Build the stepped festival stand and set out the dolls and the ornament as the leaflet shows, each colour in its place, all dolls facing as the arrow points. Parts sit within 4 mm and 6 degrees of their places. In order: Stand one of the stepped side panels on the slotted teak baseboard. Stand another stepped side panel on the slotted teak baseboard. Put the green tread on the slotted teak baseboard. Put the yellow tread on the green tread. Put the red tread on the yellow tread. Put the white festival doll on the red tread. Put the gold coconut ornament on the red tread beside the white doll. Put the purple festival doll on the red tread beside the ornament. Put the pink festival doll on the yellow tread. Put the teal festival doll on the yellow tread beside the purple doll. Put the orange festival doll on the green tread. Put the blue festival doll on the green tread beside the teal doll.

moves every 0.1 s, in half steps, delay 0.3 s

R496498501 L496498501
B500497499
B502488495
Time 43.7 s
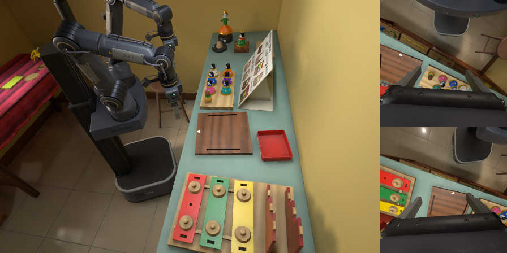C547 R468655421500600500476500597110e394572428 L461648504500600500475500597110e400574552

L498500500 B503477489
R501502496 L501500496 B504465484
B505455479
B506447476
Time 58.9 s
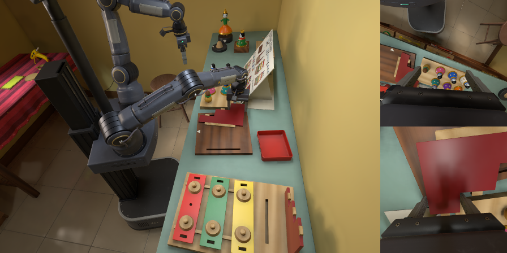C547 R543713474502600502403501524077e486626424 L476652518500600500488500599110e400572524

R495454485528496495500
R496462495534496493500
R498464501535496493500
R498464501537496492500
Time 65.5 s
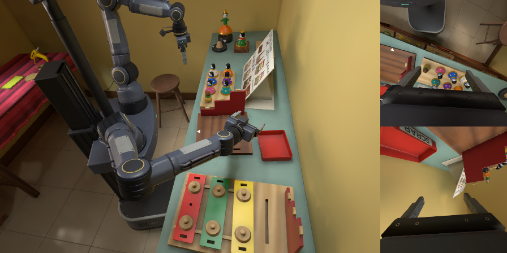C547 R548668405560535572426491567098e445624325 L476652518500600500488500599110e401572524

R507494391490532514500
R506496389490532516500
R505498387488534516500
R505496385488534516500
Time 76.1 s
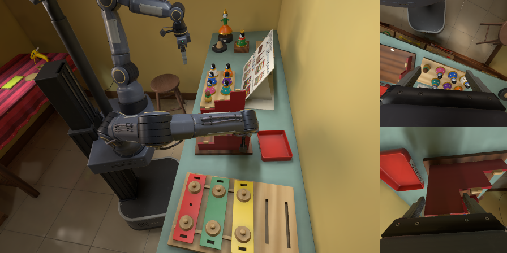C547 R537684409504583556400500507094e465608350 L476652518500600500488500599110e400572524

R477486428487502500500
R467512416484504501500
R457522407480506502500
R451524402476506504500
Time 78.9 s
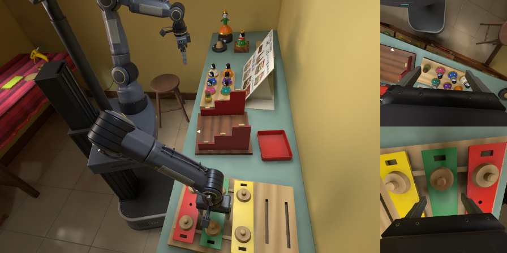C547 R502709328500600500403500523086e443599340 L476652518500600500488500599110e401572524

hold
R498498501500500500476
hold
hold
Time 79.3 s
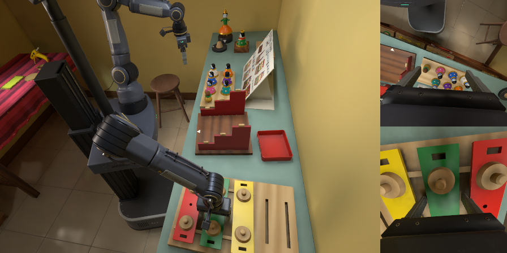C547 R502712328500600500403500523086e444600339 L476652518500600500488500599110e401572524

hold
hold
hold
R499476503
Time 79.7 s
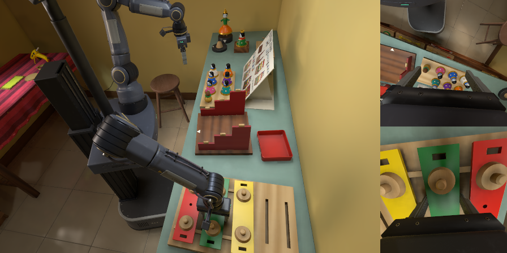C547 R502712328500600500403500523073e444601339 L476652518500600500488500599110e401572524

R497452505
R493432523500498500500
R486422547
R483426571500496500500
R481438584
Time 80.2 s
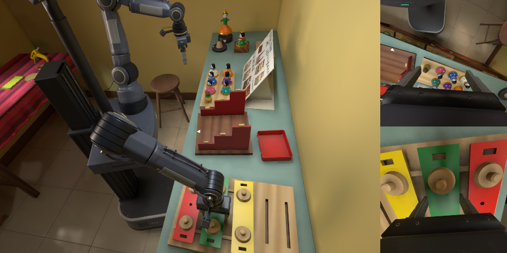C547 R501705329500600500403500523073e441596342 L476652518500600500488500599110e401572524

R482452594500496500500
R484462600500496500500
R485470604503496501500
R484476606503496501500
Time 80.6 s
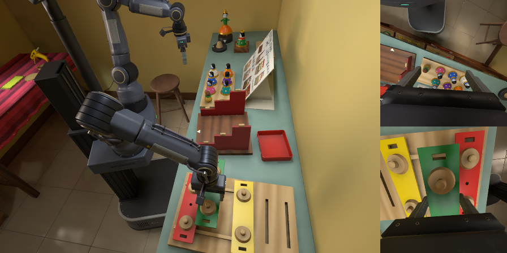C547 R498690347500600499402500520073e434585351 L476652518500600500488500599110e401572524

R483484604500496500500
R484488606500496500500
R483494604502494499500e513500508
R483502604
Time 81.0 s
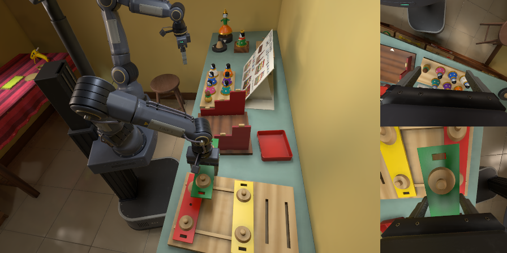C547 R495685367500600500402500517073e432581358 L476652518500600500488500599110e401572524

R485508604502496499500
R490510604500496500500
R495512607501494502500
R500512605
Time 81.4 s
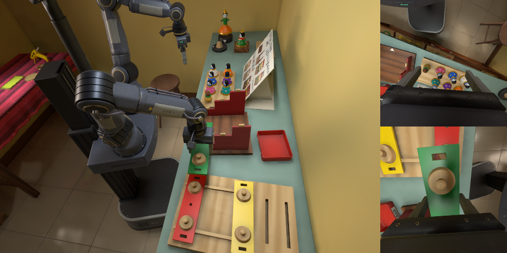C547 R491685393500600500401500514073e437581360 L476652518500600500488500599110e401572524

R506516603502496499500
R512524601
R518532593502496499500
R522538579502496499500
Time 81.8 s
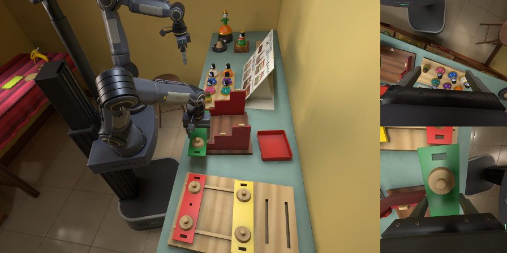C547 R491689416500600499401500510073e451585366 L476652518500600500488500599110e401572524

R526536548
R530530522
R521516506e522522503
hold
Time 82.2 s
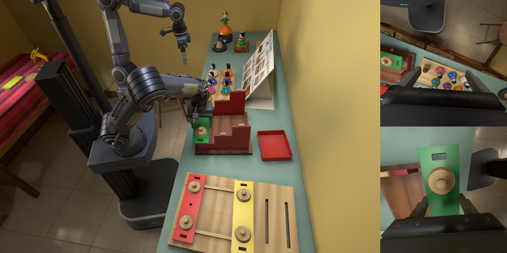C547 R495696432499600500400500508073e466592377 L476652518500600500488500599110e401572524

hold
R497496499500498500500
hold
hold
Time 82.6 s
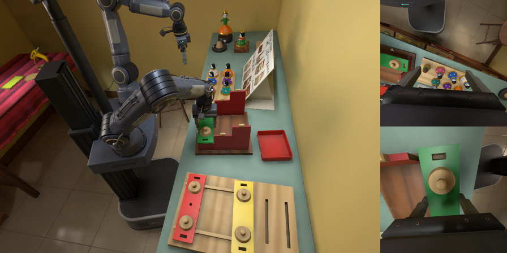C547 R499699433500600500400500508073e469595377 L476652518500600500488500599110e400572524

hold
hold
hold
R497500499
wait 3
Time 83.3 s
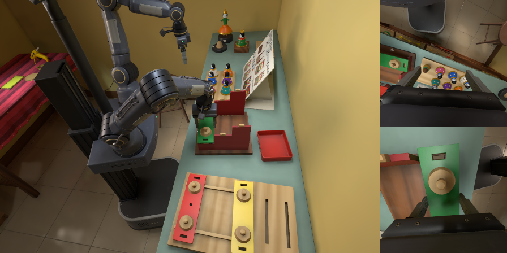C547 R499699433500600500400500507073e469595377 L476652518500600500488500599110e400572524

hold
R500500500
R502504499
R500506500
R499508498
R497510499
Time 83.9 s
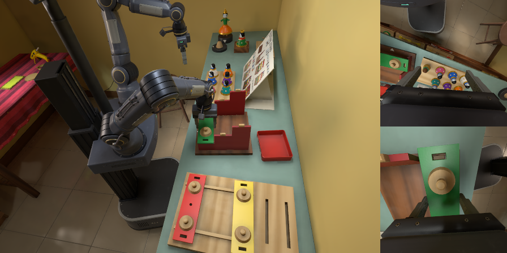C547 R499700433500600500400500507073e469595377 L476652518500600500488500599110e400572524

R497510499
R497510499
R498508501
R498504501
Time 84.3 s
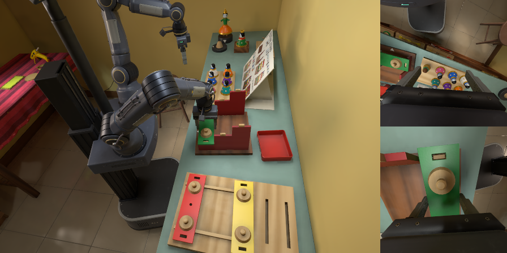C547 R499702433500600500400500508073e470596378 L476652518500600500488500599110e400572524

R497502499
R497502499500500500500
hold
hold
R497498499
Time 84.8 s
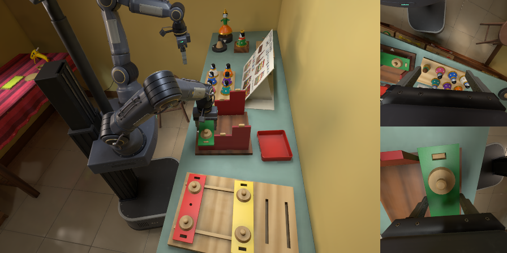C547 R499703433500600500400500508073e471597378 L476652518500600500488500599110e400572524

hold
hold
hold
R498498501500500500513
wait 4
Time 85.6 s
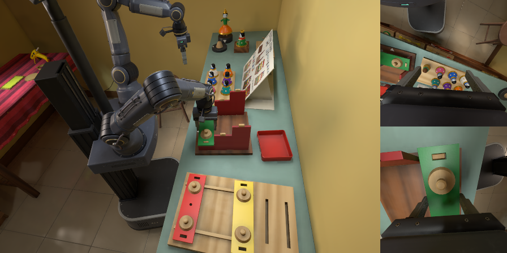C547 R499703433500600500400500508073e471597378 L476652518500600500488500599110e400572524

hold
R499492498
R499470498
R501446491
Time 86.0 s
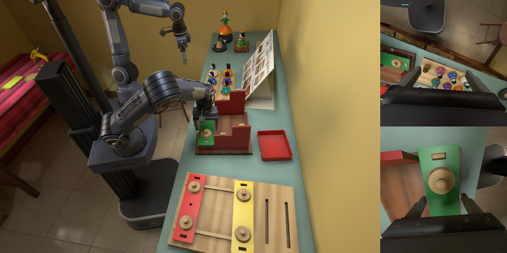C547 R499703433500600500400500508086e471597378 L476652518500600500488500599110e400572524

R506428473
R511422450500502500500
R516432427500504500500
R521446409500504500500
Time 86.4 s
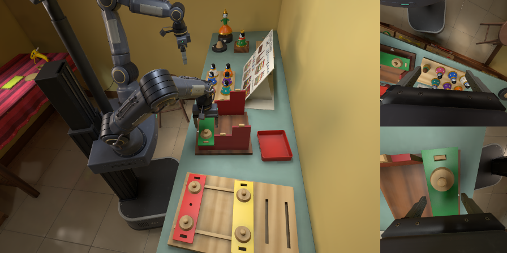C547 R500695432500600500400500508086e465592375 L476652518500600500488500599110e400572524

R523462396500504500500
R524480391500504500500
R523496390500504500500
R522508392498504501500
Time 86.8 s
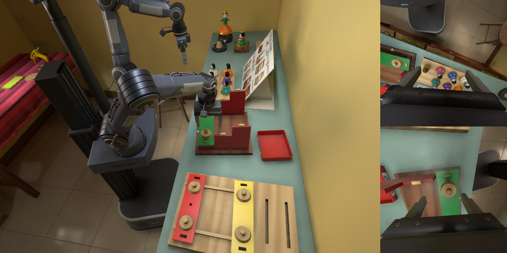C547 R504682415500600500401500510086e453587365 L476652518500600500488500599110e401572524

R521516390498504501500e489512466
R522520392500504500500
R521522390500504500500
R519520391499504498500
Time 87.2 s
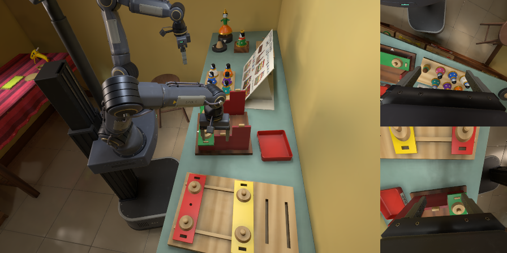C547 R510682388500600500401500513086e448587358 L476652518500600500488500599110e401572524

R521518390497504499500
R521520390497504499500
R522522392500506500500
R520522393
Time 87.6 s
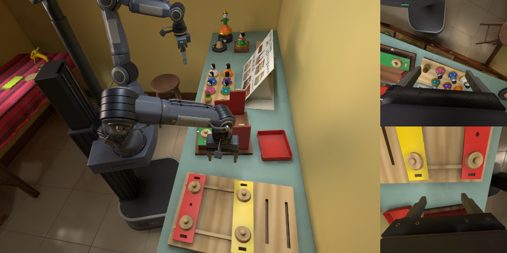C547 R515687364500600500401500516086e447591351 L476652518500600500488500599110e401572524

R521520390499504498500
R519520397497504499500e514546466
R519526403497504499500
R515532424499504498500
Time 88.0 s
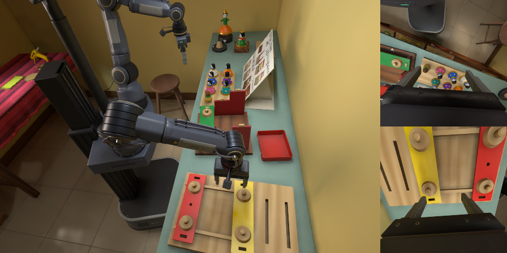C547 R520691344499600501402499519086e450599345 L476652518500600500488500599110e401572524

R508536453
R503536476
R500520494
hold
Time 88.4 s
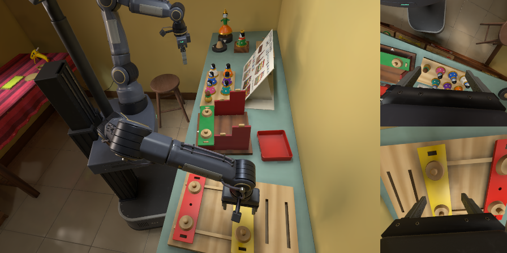C547 R524698324500600501402500522086e453609339 L476652518500600500488500599110e400573524

hold
R499496503
hold
hold
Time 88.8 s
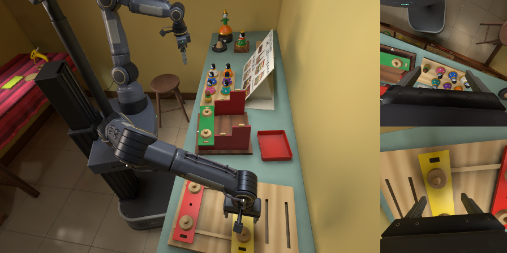C547 R524702323500600500402500522086e454610338 L476652518500600500488500599110e400573524

R499496503
hold
hold
R499498503
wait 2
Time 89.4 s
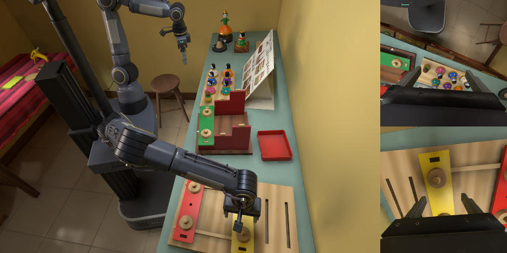C547 R524701323500600500402500522086e454610338 L476652518500600500488500599110e400573524

R506506500500496500500
R514516498500492500500
R512528498500492500500
R504540499
R498538501
R498528501
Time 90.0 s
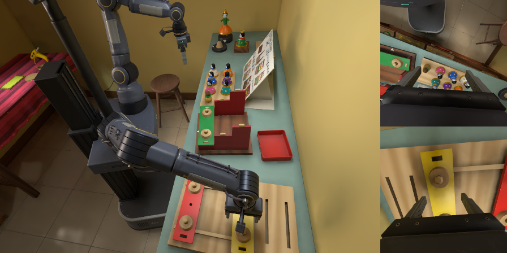C547 R526704323500600500402500519086e457614338 L476652518500600500488500599110e401573524

R498514501
hold
hold
R498498501500500500476
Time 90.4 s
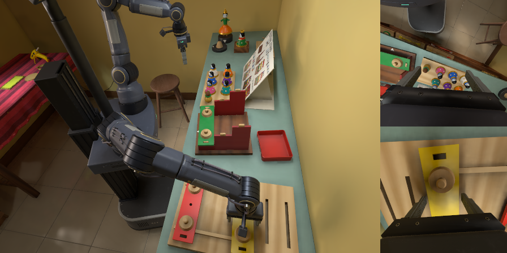C547 R527711323500600500402500517086e458617337 L476652518500600500488500599110e400573524

hold
hold
hold
hold
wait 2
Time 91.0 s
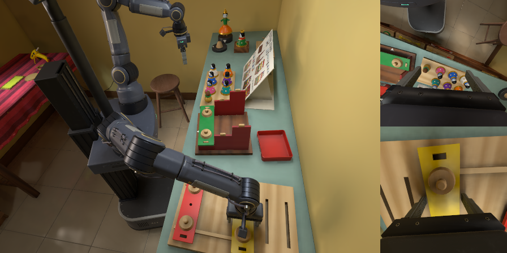C547 R527712322500600500402500518081e458617337 L476652518500600500488500599110e400573524

hold
R497474503
R494448508
R486428528
R476422548500498500500
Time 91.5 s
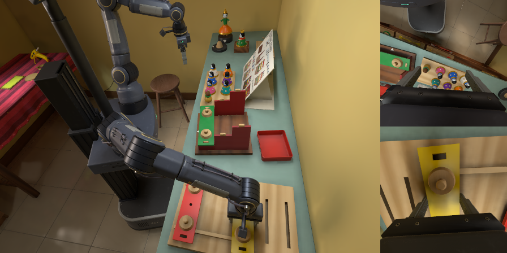C547 R526712322500600500402500518073e458616337 L476652518500600500488500599110e400573524

R466426570500494500500
R460438584500494500500
R459450595501494502500
R461458599501494502500
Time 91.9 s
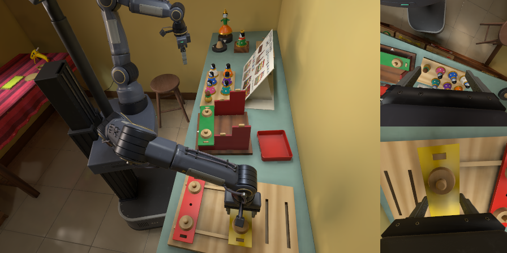C547 R523697329501600500401501517073e451603342 L476652518500600500488500599110e400573524

R464464602500494500500e473460526
R464468604502494499500e476466524
R469472605503496501500
R474476609501496502500
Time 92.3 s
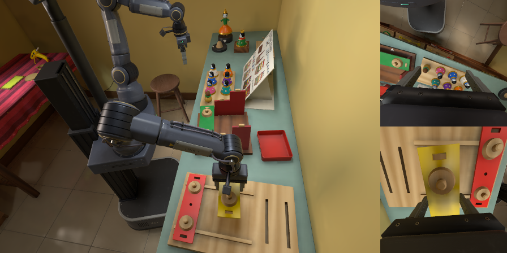C547 R515687350500600499401500512073e444592349 L476652518500600500488500599110e401572524

R483480609
R490486613
R498492610
R500494611502498499500
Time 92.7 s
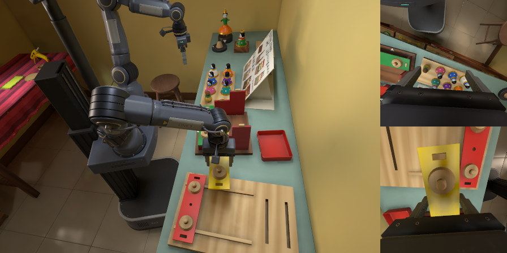C547 R509682373500600499400500509073e442586355 L476652518500600500488500599110e401572524

R504496610
R507498611
R509500613e559522538
R512502610
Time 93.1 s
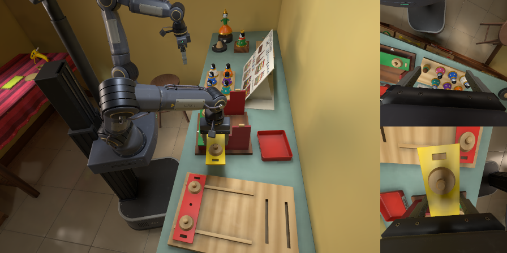C547 R508680397500600500400500508073e450587361 L476652518500600500488500599110e401572524

R520508601
R526514588
R531518557
R533520525
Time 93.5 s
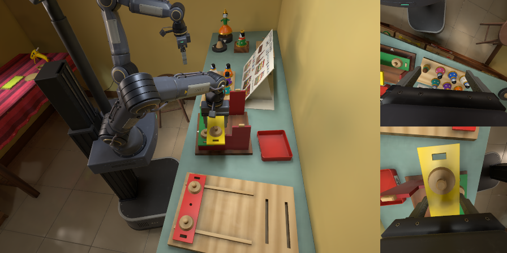C547 R511681421500600500400500508073e463592371 L476652518500600500488500599110e400573524

R521514506
hold
R498496501
hold
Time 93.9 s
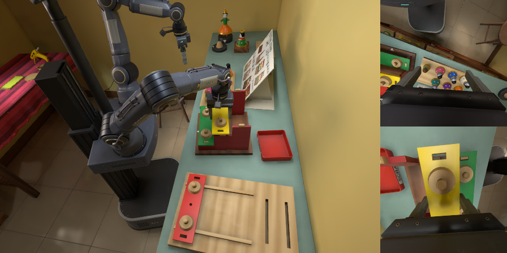C547 R518685432500600500400500508073e471597377 L476652518500600500488500599110e400573524

R500498500
R499500498
R499502498
R499506498
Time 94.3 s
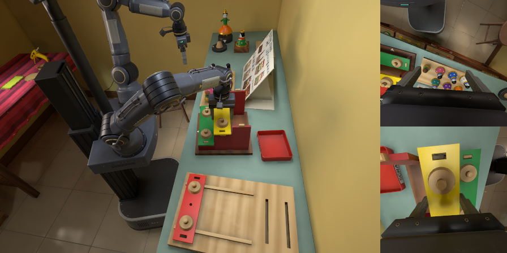C547 R518685432500600500400500508073e471597377 L476652518500600500488500599110e400573524

R500508500
R500508500
R498508501
R497510499
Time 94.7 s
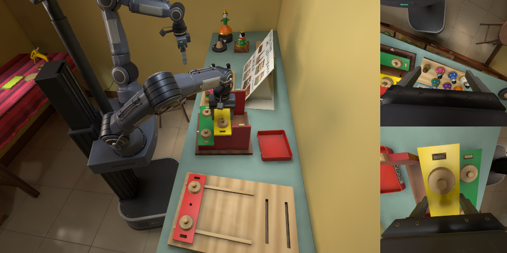C547 R519686432500600500400500508073e471597377 L476652518500600500488500599110e400573524

R497508499
R497506499
R498504501
hold
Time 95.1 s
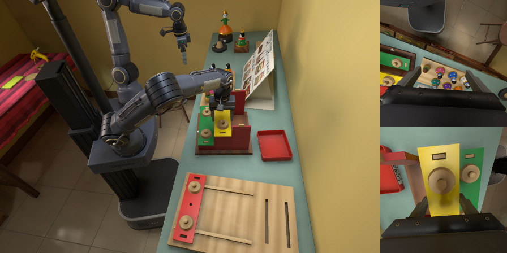C547 R519689432500600500400500508073e472598378 L476652518500600500488500599110e400573524

R499500498
hold
hold
R498498501
hold
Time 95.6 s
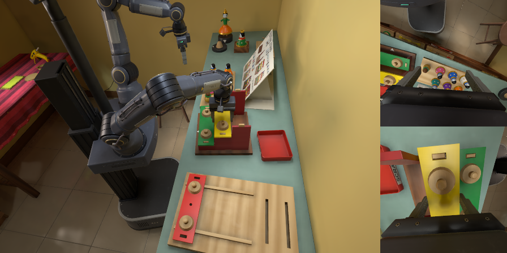C547 R519690432500600500400500508073e472598377 L476652518500600500488500599110e400573524

hold
hold
R497498499500500500513
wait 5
R499492498
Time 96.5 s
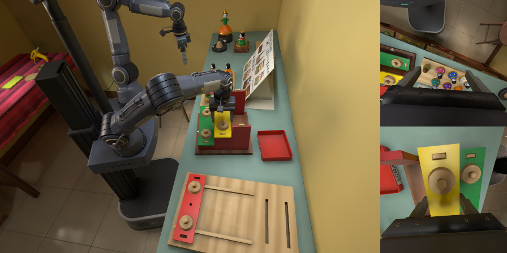C547 R519690432500600500400500508085e472598377 L476652518500600500488500599110e400573524

R499470498
R496450493
R488442481
R475448462500502500500
